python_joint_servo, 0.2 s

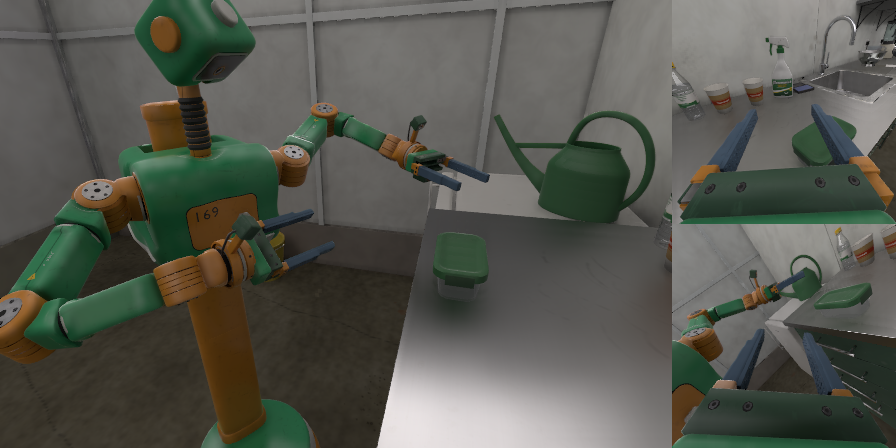R joints 61 39 -65 115 -47 33 -19, 297 100 1043, -13 99 -5, 77 7 -63, 57. L joints 63 134 -80 117 41 20 -120, 357 428 1074, 99 -2 -12, -2 -100 3, 80. Torso joints 734. Camera 757 -179 1307, -74 52 -43, 58 81 -3
right.servo_j([1.065, 0.677, -1.132, 2.007, -0.822, 0.577, -0.333])
right.gripper.move(0.057)
left.servo_j([1.092, 2.341, -1.393, 2.050, 0.714, 0.357, -2.100])
left.gripper.move(0.080)
torso.move(0.734)

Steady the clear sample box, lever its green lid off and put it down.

right.servo_j([1.161, 0.613, -1.303, 2.010, -0.842, 0.366, -0.165])
right.gripper.move(0.048)
left.servo_j([0.953, 2.322, -1.398, 1.873, 0.599, 0.638, -2.046])
torso.move(0.732)
